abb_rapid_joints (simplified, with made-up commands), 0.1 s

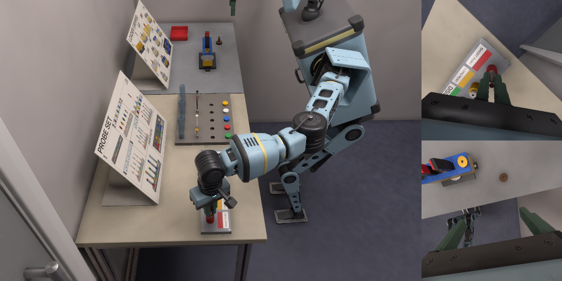R joints 24 110 19 113 115 -96 28, 380 -441 217, 0 0 -100, 0 -100 0, 110. L joints 126 66 -106 51 -82 87 -78, 509 660 54, 0 0 -100, 88 48 0, 11. Torso joints 402. Base. Camera 516 1237 935, -1 -71 -70, -100 2 0
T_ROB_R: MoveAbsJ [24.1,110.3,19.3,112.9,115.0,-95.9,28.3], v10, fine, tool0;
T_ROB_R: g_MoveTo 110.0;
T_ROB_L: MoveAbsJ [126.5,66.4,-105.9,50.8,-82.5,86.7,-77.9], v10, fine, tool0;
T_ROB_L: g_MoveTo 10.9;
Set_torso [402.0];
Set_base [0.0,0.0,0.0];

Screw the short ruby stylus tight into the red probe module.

T_ROB_R: MoveAbsJ [24.0,110.3,19.2,113.0,114.9,-95.8,28.3], v10, fine, tool0;
T_ROB_L: MoveAbsJ [125.7,66.6,-105.2,51.0,-82.7,86.5,-107.5], v40, fine, tool0;
T_ROB_L: g_MoveTo 0.0;
Set_torso [402.9];
Set_base [0.0,0.1,0.0];
